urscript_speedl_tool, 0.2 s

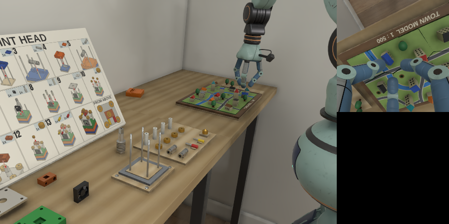R 310 304 1137, -1 100 0, -99 -1 -11, 26, tips 0 -21 147, 19 11 147, -18 10 147. Base. Camera 380, 2 36 93, 100 -7 0

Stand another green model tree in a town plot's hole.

speedl(in_tool([-0.221, -0.017, -0.006, 0.00, 0.00, -0.78]), a=5)
rq_move(207)
set_thumb([0.000, 0.000, 0.000])
set_index([0.000, 0.000, 0.000])
set_middle([0.000, 0.000, 0.000])
set_base([0.000, 0.000, 0.00])
